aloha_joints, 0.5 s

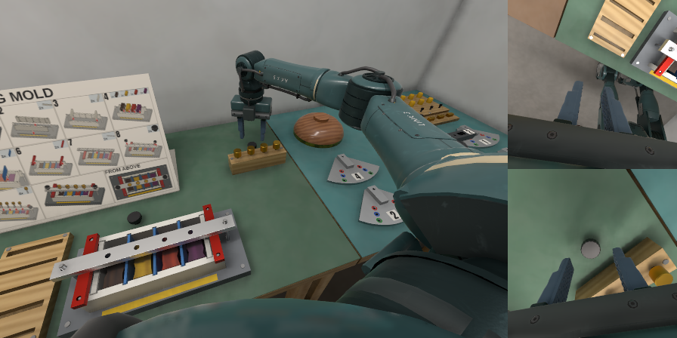R joints 83 40 -83 56 -96 90 -120, 588 -347 59, -2 0 -100, -69 -72 2, 54. L joints 126 75 -100 124 -68 105 -129, 326 311 238, -1 -1 -100, 1 -100 1, 27. Torso joints 392. Base. Camera 99 -44 464, 61 -39 -69, -53 -85 0
[2.197, 1.317, -1.751, 2.166, -1.183, 1.831, -2.243, 0.24, 1.442, 0.695, -1.453, 0.985, -1.670, 1.566, -2.092, 0.49, 0.392, 0.000, 0.000, 0.000]

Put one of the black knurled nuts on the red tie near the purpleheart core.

[2.197, 1.317, -1.750, 2.166, -1.183, 1.831, -2.243, 0.24, 1.387, 0.674, -1.463, 0.948, -1.684, 1.499, -2.106, 0.49, 0.392, 0.000, 0.000, 0.000]
